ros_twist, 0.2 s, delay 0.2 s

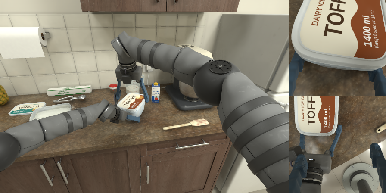R 709 -4 200, 23 -7 -97, -28 -96 0, 124. L 797 31 24, 67 -35 -66, -46 -89 0, 124. Camera 110 -8 543, 87 -8 -49, -9 -100 0

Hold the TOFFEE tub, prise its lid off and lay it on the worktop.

right_twist: {linear: {x: 0.000, y: 0.000, z: 0.000}, angular: {x: 0.00, y: 0.00, z: 0.00}}
right_gripper: {position: 0.124}
left_twist: {linear: {x: 0.000, y: 0.000, z: 0.000}, angular: {x: 0.00, y: 0.00, z: 0.00}}
left_gripper: {position: 0.088}
